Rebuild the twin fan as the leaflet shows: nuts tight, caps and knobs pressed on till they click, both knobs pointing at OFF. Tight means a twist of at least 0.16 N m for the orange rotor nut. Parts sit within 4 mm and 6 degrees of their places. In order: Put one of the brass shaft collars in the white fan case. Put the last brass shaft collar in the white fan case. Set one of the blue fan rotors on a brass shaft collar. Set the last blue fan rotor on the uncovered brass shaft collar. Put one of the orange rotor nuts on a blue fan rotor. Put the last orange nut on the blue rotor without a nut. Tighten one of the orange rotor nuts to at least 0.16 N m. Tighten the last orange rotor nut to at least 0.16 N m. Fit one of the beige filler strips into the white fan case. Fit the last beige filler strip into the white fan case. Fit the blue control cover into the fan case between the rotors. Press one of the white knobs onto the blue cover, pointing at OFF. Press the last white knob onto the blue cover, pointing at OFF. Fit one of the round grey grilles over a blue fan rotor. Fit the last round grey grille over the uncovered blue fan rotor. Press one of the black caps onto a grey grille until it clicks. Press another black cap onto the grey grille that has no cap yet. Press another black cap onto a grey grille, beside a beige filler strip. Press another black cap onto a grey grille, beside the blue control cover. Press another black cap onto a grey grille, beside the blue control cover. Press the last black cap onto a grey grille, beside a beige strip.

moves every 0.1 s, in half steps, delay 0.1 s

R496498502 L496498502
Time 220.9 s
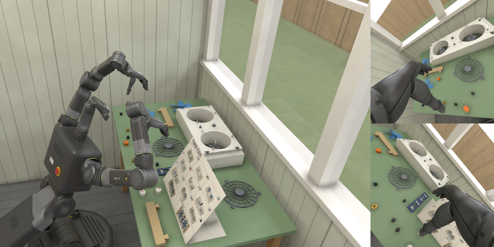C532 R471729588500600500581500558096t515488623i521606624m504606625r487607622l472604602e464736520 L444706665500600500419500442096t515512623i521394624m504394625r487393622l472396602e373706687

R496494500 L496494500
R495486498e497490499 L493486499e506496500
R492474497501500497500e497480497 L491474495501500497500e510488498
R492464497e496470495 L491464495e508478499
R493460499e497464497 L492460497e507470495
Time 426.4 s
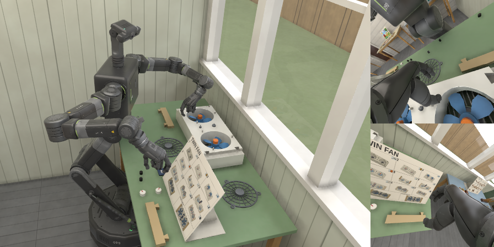C532 R478717513500600500598500478055t515512624i524582625m506582625r490540566l478539559e379681531 L518756697501600500588499548055t515488624i524418625m506417626r490460566l479461559e493706764

R500548496499566498500 L421506600501516502500
R503550497500566500500 L422506598501518502500e419470571
R503550497500566500500 L425514594499518503500
R503550497500566500500 L429524590499516503500
R501550497500566500500 L436544581501514502500
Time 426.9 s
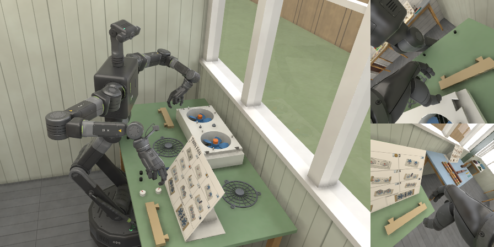C532 R478729512500600500571500429055t515512624i524582625m506582625r490540566l478539559e381679530 L498757721501600499594499535056t515488624i524418625m506417626r490460566l479461559e473700783

R503548497500566500500 L448560567501512502500
R503550497500566500500 L463574550501508502500
R505550496500566500500 L477578533501506502500
R503552497500566500500 L490568517
R503552497500566500500 L496554506
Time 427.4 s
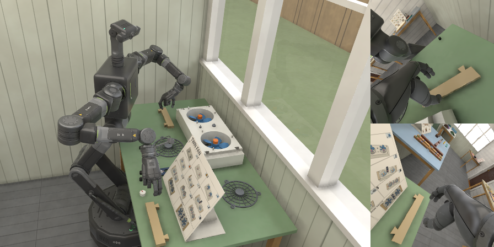C532 R477742511500600500522500402055t515512624i524582625m506582625r490540566l478539559e395681525 L486772736500600499596500527056t515488624i524418625m506417626r490460566l479461559e461699789

R502550495500564500500 L501528502
R500550496501566502500
R500550496501566502500
R501550497498566501500
R501550497498564501500
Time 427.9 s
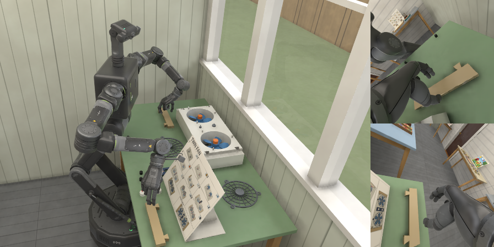C532 R477754510500600500471500404055t515512624i524582625m506582625r490540566l478539559e411687521 L485780737500600499597500526056t515488624i524418625m506417626r490460566l479461559e461701789

R501550497500566500500
R500550496500566500500
R500550496500564500500e552522504
R500552496500562500500e548520506
R500556496500556500500e544522507
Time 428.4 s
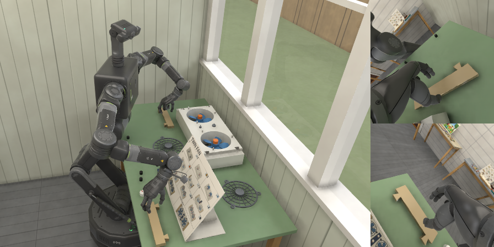C532 R477768509500600500421500439055t515512624i524582625m506582625r490540566l478539559e425694522 L485780737500600499597500526056t515488624i524418625m506417626r490460566l479461559e461701789

R499564498500546500500e538524508
R499566498500534500500e534530509
R499560498500522500500e525526509
R500552500
R501534502
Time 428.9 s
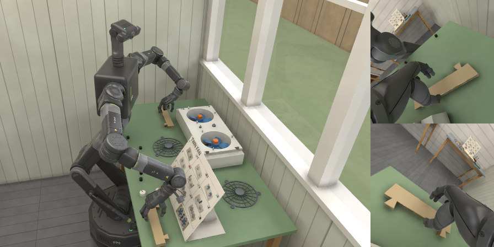C532 R477783508499600500404499472055t515512624i524582625m506582625r490540566l478539559e434700524 L485779737500600499597500526056t515488624i524418625m506417626r490460566l479461559e461701789

R501518502500500500500
R500506500
hold
hold
hold
hold
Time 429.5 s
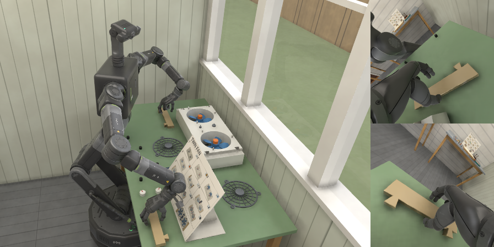C532 R477789508499600500404500473055t515512624i524582625m506582625r490540566l478539559e436702525 L485780737500600499597500526056t515488624i524418625m506417626r490460566l479461559e461701789

hold
R501498502
hold
hold
R501498502
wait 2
R503498501t500506500i500495500m500495500
hold
Ri500495500m500495500
Rt500504500i500495500m500495500
Ri500495500m500495500
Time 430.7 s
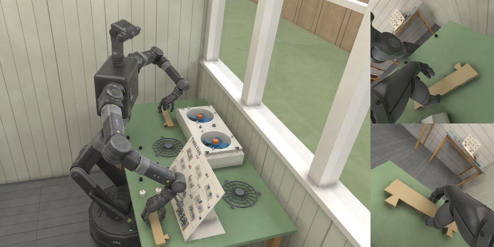C532 R478789508500600500404500473046t515517624i524578626m506578625r490540566l478539559e437702525 L485780737500600499597500526056t515488624i524418625m506417626r490460566l479461559e461701789

Rt500503500i500494500m500495500
Rt500499500i500497500m500500501
Rt500508499i499496499m500497499r500500499
Rt501517497i499493498m500493497r500500497l501500497
Rt502524495i499490498m500490497
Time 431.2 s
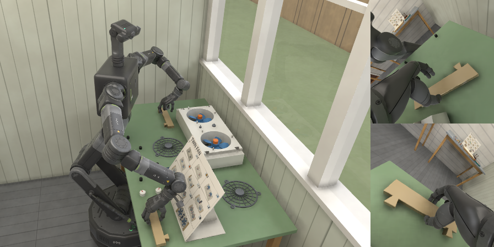C532 R478789508500600500404500473039t515519624i524572625m506573625r490540565l478539559e437702525 L485780737500600499597500526056t515488624i524418625m506417626r490460566l479461559e461701789

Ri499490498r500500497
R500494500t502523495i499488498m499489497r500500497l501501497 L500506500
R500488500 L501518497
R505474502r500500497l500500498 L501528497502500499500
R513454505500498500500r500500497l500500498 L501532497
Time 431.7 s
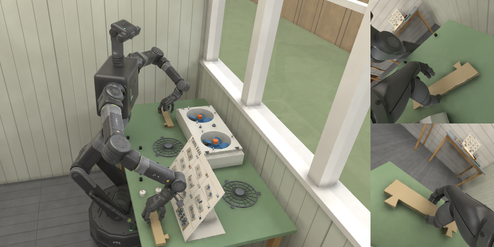C532 R478787508500600500404500473033t515523624i524571626m506571625r491540560l479540554e436702524 L485782737500600500597500526056t515488624i524418625m506417626r490460566l479461559e462702788

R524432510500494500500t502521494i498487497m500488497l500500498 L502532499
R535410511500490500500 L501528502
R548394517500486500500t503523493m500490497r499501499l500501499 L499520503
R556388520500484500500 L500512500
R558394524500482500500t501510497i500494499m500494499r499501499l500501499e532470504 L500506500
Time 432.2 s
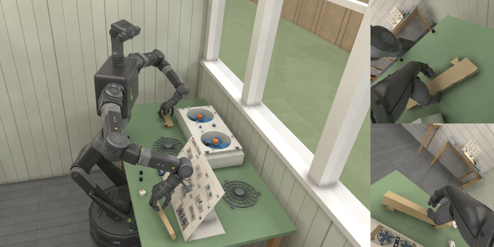C532 R486767511500600500406500466002t517542619i522558623m506560622r490540557l479540552e436698524 L485789736500600500597500526056t515488624i524418625m506417626r490460566l479461559e464705787

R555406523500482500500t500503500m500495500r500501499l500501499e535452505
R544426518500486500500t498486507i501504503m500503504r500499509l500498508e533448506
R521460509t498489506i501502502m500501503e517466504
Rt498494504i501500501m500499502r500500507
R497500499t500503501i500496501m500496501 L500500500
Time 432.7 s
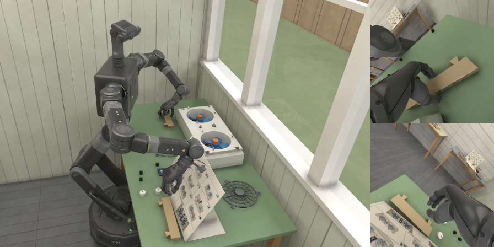C532 R496750515500600501410500456008t515536624i524559625m506558625r490540565l478539559e443688525 L486789736500600500597500526056t515488624i524418625m506417626r490460566l479461559e464706787

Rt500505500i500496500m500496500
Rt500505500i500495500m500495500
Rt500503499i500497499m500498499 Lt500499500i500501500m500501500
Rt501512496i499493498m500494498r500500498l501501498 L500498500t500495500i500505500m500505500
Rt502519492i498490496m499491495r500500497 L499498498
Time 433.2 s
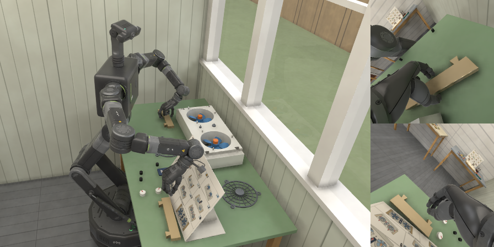C532 R496750515500600501410500456000t515541624i524553625m506553625r490540566l478539560e443688525 L486789736500600500597500526055t515488624i524418625m506418626r490460566l479461559e464706787

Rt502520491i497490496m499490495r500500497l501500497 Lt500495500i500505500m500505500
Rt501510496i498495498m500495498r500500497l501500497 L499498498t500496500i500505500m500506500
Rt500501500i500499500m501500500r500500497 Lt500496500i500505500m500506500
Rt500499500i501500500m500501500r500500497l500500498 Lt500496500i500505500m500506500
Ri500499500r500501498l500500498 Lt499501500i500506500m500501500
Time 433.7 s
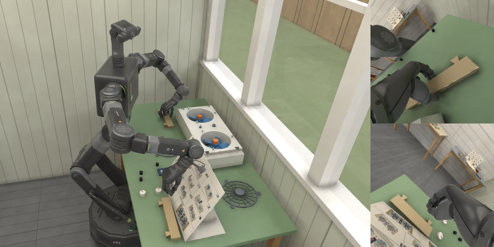C532 R496750515500600501410500456000t515544623i524552625m507551625r490540561l479540555e443688525 L485789736500600500597500526040t515482625i524426626m506427626r490460566l479461559e464706787

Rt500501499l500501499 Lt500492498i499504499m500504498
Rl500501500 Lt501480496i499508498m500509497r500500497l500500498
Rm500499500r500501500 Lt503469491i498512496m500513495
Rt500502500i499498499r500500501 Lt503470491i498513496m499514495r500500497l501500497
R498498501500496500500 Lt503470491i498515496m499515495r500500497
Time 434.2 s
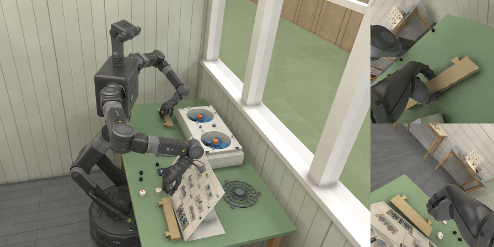C532 R496750515500600501410500456000t515543623i524552625m506552625r490541560l479540554e443688525 L485789736500600500597500526036t515480624i524428625m507428625r490460563l479461557e464706787

R498500501500486500500t500498500i500502500m500503500r500500502l500500502 L498492501r500500497l501499498
R496502500498472501500t500492501i501508501m500508501r499501503l500500503 L498480501r500500497l500500498
R493502499498456501500t500489501i501509500m500510501r499500504 L500458500r500500497l500500498
R493502499500444500500i500508500r500500502 L500436500
R493502499500434500500r500500502l500500501 L501412502r500499497l500499498
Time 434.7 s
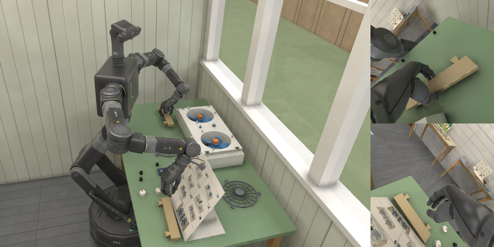C532 R495751515499600500419500441008t515536624i524558626m506559626r490541563l478540557e440688524 L485786736500600500597500526036t516480624i523428625m506428625r490460560l479460554e463704787

R494504500500430500500t500498500r500500502 L503398501498498501500
R494512500500426500500l500499501 L510394502498490501500
R496520500500428500500r500499501 L519406503501480502500t502471492r499499499l500499499
R496526502500428500500 L532426504501468502500
R498524501500428500500l501500501 L544450506500458500500
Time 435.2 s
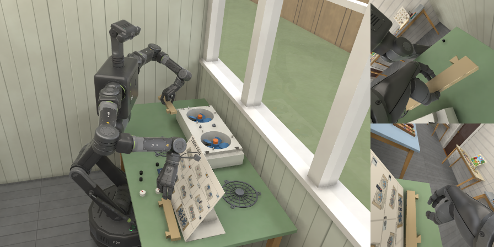C532 R493753514499600500467500406016t515531624i524563625m506562626r490541566l478540558e427688521 L487762736500600500595500532036t515480624i523428625m506428625r490459557l478459552e458696791

R498526501500426500500 L556472509500448500500t502470491r500499499l500500499
R498524501499428498500l501500501 L561488511500442500500
R498524501501428497500 L563498510500438500500
R500524500502428499500 L563500510500436500500
R500526500500428500500 L565500510500438500500
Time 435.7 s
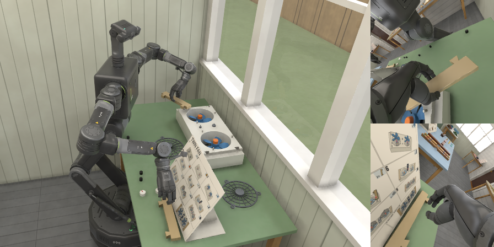C532 R493761515500600500534500406016t515531624i524563625m506562626r490540566l479540560e412688521 L502755738500600500568500573036t515480624i523428625m506428625r490457556l478459551e457694791

R500526500500428500500e449500508 L565498510500438500500
R500526500500428500500e454502509 L565498510499438498500e498494501
R502524499502428499500 L566498512499438498500e496492502
R504522500502428499500 L565496510501438497500e498490501
R503528501502430499500 L560504509500440500500
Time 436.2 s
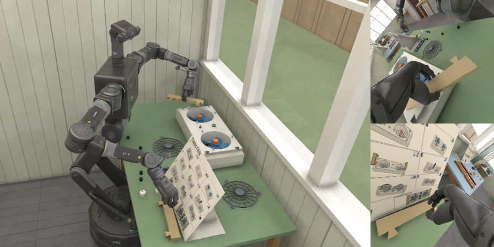C532 R493766515499600500579500439016t515531624i524563625m506562626r490540566l479540560e401688523 L516755741500600500526500597036t515480624i523428625m506428625r490457556l478459551e457694792

R504524500502436499500 L553506508500450500500
R504518498501444497500 L544510507500460500500
R504516500499448498500 L536514504501466497500
R504518500500450500500 L528518504501472497500
R506520500500450500500 L521520504502478499500
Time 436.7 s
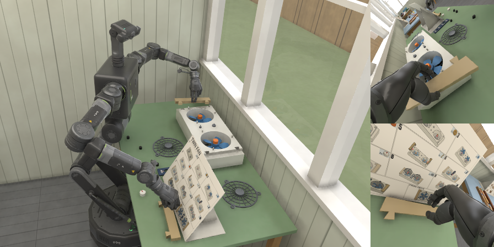C532 R494773515500600500600500492016t515531624i524563625m506562626r490540566l479540560e402687523 L529758743500600500481500598036t515480624i523428625m506428625r490457556l478459551e457694791

R506526500500456500500 L514522503500486500500
R508534503500464500500 L509522501500492500500
R506538504500478500500 L504516500
R505538502
R505534502
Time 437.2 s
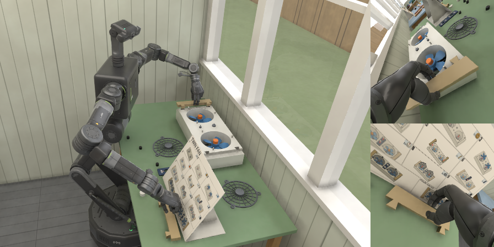C532 R495780515500600500598500521016t515531624i524563625m506562626r490540566l479540560e409689521 L532763743500600500473500596036t515480624i523428625m506428625r490457556l478459551e458696791

R503530501
R503522501
R502516499
R501508502
Lt501470491i499515497
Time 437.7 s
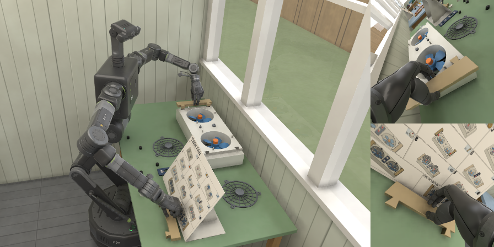C532 R496786515500600500598500521016t515531625i524563625m506562626r490540566l479540560e414690521 L532763743500600500473500596036t515480624i523428625m506428625r490457556l478459551e458696791

hold
hold
Rm500501499
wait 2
L502498499
Rm500500501
hold
L501498497
hold
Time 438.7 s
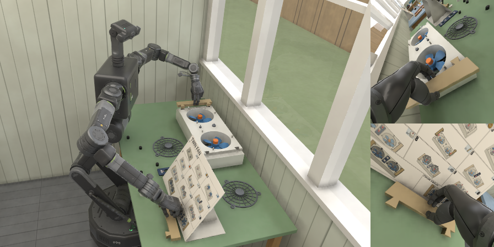C532 R496786515500600500598500521017t515531624i524563625m506563626r490540566l479540560e414690521 L532763743500600500473500596036t514480624i524428625m506428625r490457556l478459551e458696791

Rm500499500
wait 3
R496504500 L503500501499498503500t503470491
R491504499 L503502501500496504500
R481504497 L503504501
R474504494i500499500 L500504500
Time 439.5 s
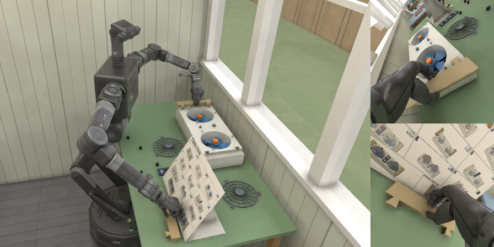C532 R496786515500600500598500521016t515532624i524563625m506562626r490540566l479540560e414690521 L532763743499600500472500596036t514480624i524428625m506428625r490457556l478459551e459696791

R468504492 L500504500
R468504492m500501500 L499504498
R474504494 L500508500
R481504497t499498501 L500512500
Rt500499500
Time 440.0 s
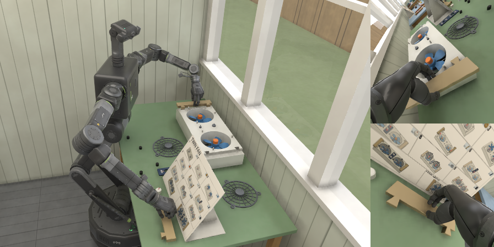C532 R490786514501600500598499521016t515532624i524563626m506563625r490540566l479540560e409689521 L532764743498600500471499596036t514480624i524428625m506428625r490457556l478459551e459696790

Ri500499500
Rm500499500 Lt504470491
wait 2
Ri500499499 L502500499
L502502499
L502504499
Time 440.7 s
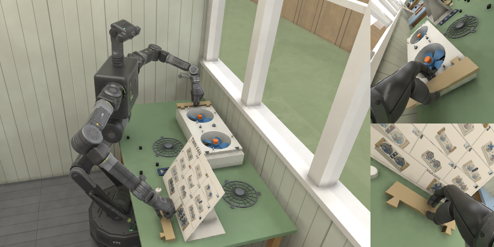C532 R489786513501600500598499521016t515531624i524562625m506562625r490540566l479540560e409689522 L532766743498600500471499596036t515480624i524428625m506428625r490457556l478459551e459697790

Rm500501500 L501506502
Ri500501501
hold
hold
L502500499t502484497i499508498m500508498
L502496499t501500500i500501500m500501500
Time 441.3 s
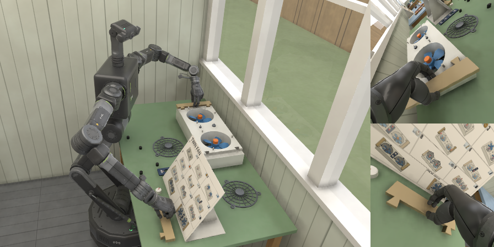C532 R488786513501600500598499521016t515531624i524561625m506562625r490540566l479540560e409689522 L532766743498600500471500596036t515480624i524428625m506428625r490457556l478459551e459697790

Lt500501500i500499500m500499500
Ri500502500 L501494502t500501500i500498500m500498500
Ri500502501 L499486503499500498500t500501500i500498500m500498500
L499478507500500496500t500502500i500497500m500497500
R497502499i500503501 L494480518500500496500t500507500i500492500m500492500r500500503l500501503
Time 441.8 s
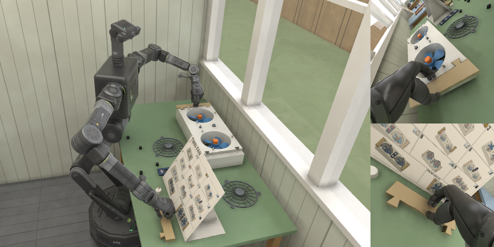C532 R488786514501600500598499521016t515531624i523561625m506562625r490540566l479540560e409689522 L532765744499600500471500596042t515483624i524426626m506426625r490457556l478459551e459697791

L494488526t500505500m500494500r500501504
L494496522i500496500r500502507l501502506
L500500511
Lr500500504l500500503
Ri501502500 Lr500500502l500500502
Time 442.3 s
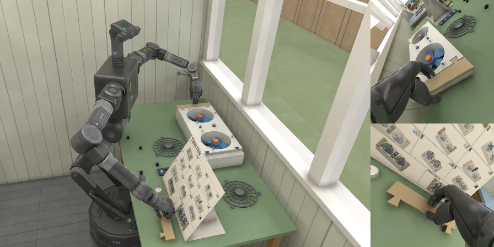C532 R488786513501600500598499521016t515531624i523562625m506562625r490540566l479540560e408689522 L530763748500600500471500596054t515488624i524419626m506419626r490459563l478461557e455695792

Lr500500502
Ri501502501 L500504500
L499514503r500500501l501500501
L500522504
L501524502
L502516499
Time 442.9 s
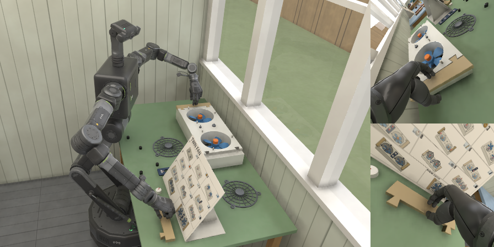C532 R488786513501600500598499521016t515531624i524562626m506562625r490540566l479540560e408689522 L530765748500600500471500596054t515488624i524419626m506419626r490459565l479461559e456695792

L502508499
Lm500499500
Ri500502500
Lm500498500
R501502502t500497500i500505500m500503500 Lt500501500i499497500m500496500
R501496502t500492500i500511500m500509500 L501498502i499496500m500496500
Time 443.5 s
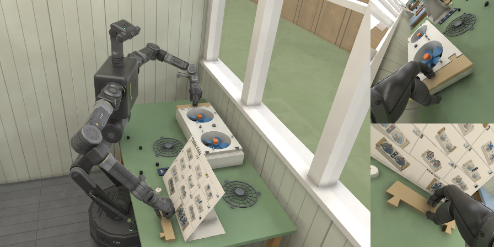C532 R488786513501600500598499521016t515531624i524563625m506562625r490540566l479540560e408689522 L530767748501600499471501596054t515488624i524420625m506419625r490459566l479461559e456696792

R501490502t500487500i500519500m500513500 L502488499
R503486501t500484500i499520499m500516500 L504464494t500501500i500497500
R502488499t500488500i500510500 L504442490499498503500i501500500m500501500
R503492497i500502500 L508420477492490516500
R505496496i500498500 L513410464483480531500i500501500
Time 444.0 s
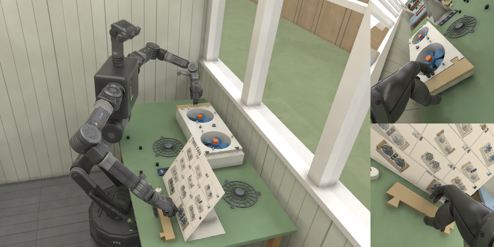C532 R488785513500600500598500521053t515514624i523585625m506580625r490540566l479540560e407688522 L531761747500600499471501596059t515489624i524416625m506416625r490459566l479461559e455694792

R507498495i500498500 L520408450475470545500e550500484
R507500497500498500500 L524414444470466554500
R505500496 L526420437468462559500
R505498496 L523426432466462560500
R505498496 L522434428466462560500
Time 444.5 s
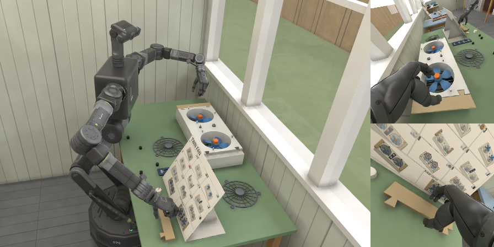C532 R489784512500600500597500522056t515511624i524582625m506582625r490540566l479540560e408689522 L534739734467591475447504585058t515490624i524416625m506416625r490459566l479461559e466695788

R505500496 L518438425466462560500
R505500496500498500500 L519442421466462560500
R505500496 L515446418466460560500
R505498496 L515450416467460561500
R505500496 L512452415467460561500
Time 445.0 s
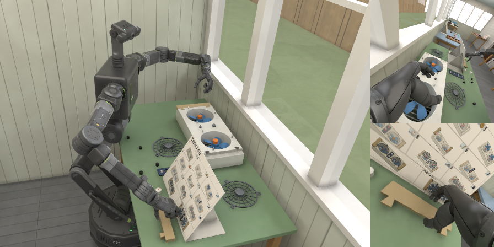C532 R490785511500600500597500523056t515511624i524582625m506582625r490540566l479540560e409690521 L538722713443554438423492564058t515490624i524416625m506417625r490459566l479461559e474697783

R503508497 L509456412466462560500
R500518500 L505460409466462560500e498522496
R499522503 L502462406466462560500e496532495
R501518502 L498466408469462554500e495538493
R500512500 L495472415477470542500e502534490
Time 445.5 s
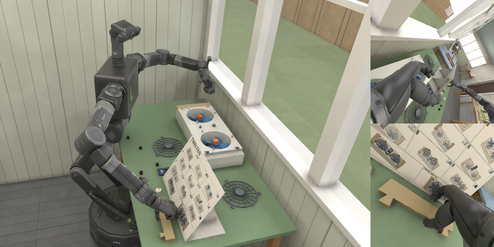C532 R491787510500600500597500523056t515511624i524582625m506582625r490540566l479540560e412690521 L540711692450509414417467545058t515490624i524416625m506417625r490459566l479461559e475701782

R501506502 L490478430484480528500e509516490
L492484456491490515500
L494490474
L498496490499498503500
L499500498
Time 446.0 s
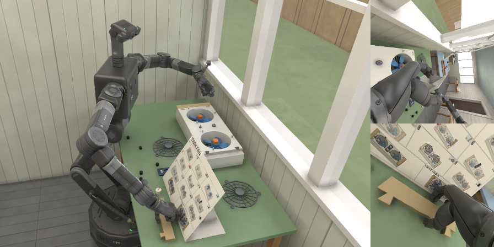C532 R491790510500600500597500523056t515511624i524582625m506582625r490540566l479540560e414691521 L539704674468483407421451536058t515490624i524416625m506417625r490459566l479461559e476705780

hold
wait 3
L500500504
R499496503
hold
L499498503
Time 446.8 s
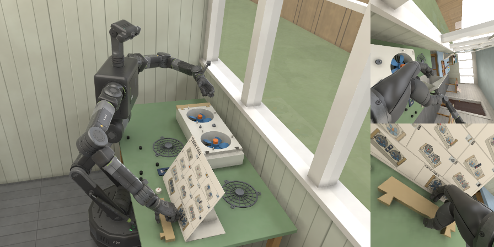C532 R491790510500600500597500523056t515511624i524582625m506582625r490540566l479540560e414690521 L539704674469483406421450535058t515490624i524416625m506417625r490459566l479461559e476705780

hold
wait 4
R500500500t500505500i500495500m500495500
R500500500498498501500
Rt500505500i500495500m500495500
Rt500504500i500495500m500495500
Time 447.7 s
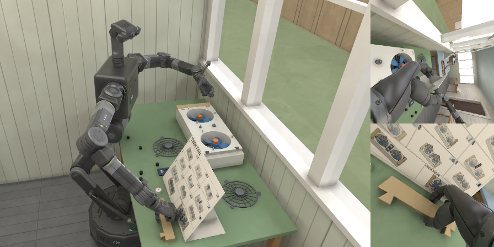C532 R491790510500600500597500524047t515515624i524578625m506578625r490540566l479540560e414691521 L539704674469483406421450535058t515490624i524416625m506417625r490459566l479461559e476705780

Rt500504500m500495500
Rt500504500i500495500m500495500
Rt500499500i500496500m501500500
Rt500501500i500501500m501500500
Rt501513498i499496500m500495499r500500499l500500499
Rt502525494i499491498m499489497r500500497l500500497
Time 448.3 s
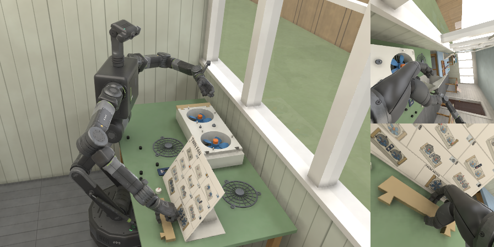C532 R491790510500600500597500524041t515518625i524573625m507573625r490540566l479540560e414691521 L539704674469483406421450535058t515490624i524416625m506417625r490459566l479461559e476705780

Rt503530491i499485496m499485495
Rr500500497l501500497
Rt502529491i498484496m499484494r500500497
R501496502l501501498
R501494502m499484495r500500497l500500498
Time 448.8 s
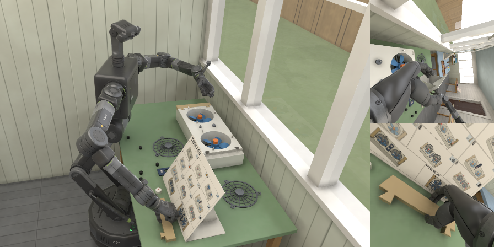C532 R491790510500600500597500524037t515521624i523572625m506572625r490540562l479540555e414691521 L539704674469483406421450535058t515490624i524416625m506417625r490459566l479461559e476705780

R501488502
R498484501r500501497l500500498
R500466504
R501442508502500499500
R504412516502502499500r500501498l500501499
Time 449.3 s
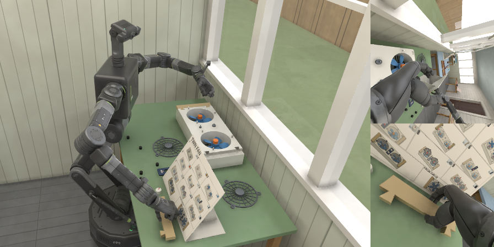C532 R491785511500600500597500524037t515521624i523572625m506572625r490541558l479540553e412690521 L539704674469483406421450535058t515490624i524416625m506417625r490459566l479461559e476705780

R506390526505504502500
R510378539512508504500
R513380551519512505500r499501499l500501499
R516386563526516506500e470496506
R519394572531520507500
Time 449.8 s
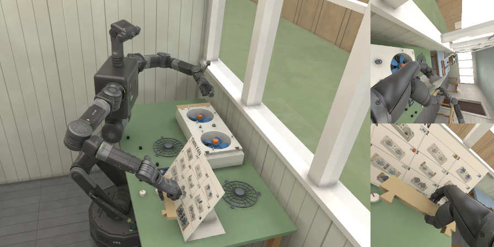C532 R493758519498600509598500518036t515521624i523572625m506572625r490542556l478542551e400685523 L539704674469483407421451535058t515490624i524416625m506417625r490459566l479461559e476705780

R523404581534522508500
R524410589535522507500
R525418596536520509500
R525426600536520509500
R526432608535522507500t501529491i499484496r500501500
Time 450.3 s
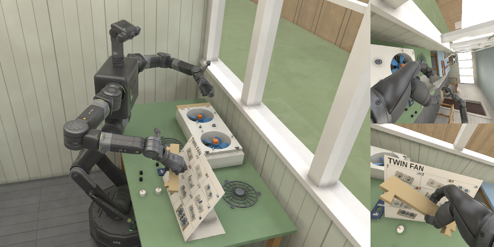C532 R498736541496593537600504501036t515521624i523572625m506572625r490542556l478542551e398685524 L539704674469483407421451535058t515490624i524416625m506417625r490459566l479461559e476705780

R527440610535522507500
R527444612535522507500
R527450612534522508500
R529456616534522508500
R530460618535520507500
